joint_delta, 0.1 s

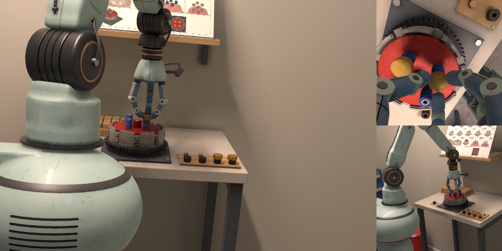R joints 27 16 124 4 35 155, 344 -179 124, 0 0 -100, -100 9 0, 24, tips 0 -21 146, 17 9 146, -18 9 146. Torso joints 311. Base. Camera -1035 -135 431, 97 -11 -24, -9 -99 9

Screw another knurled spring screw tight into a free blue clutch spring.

R500494498499507216513t500494500i507504500m495504500 B500500500
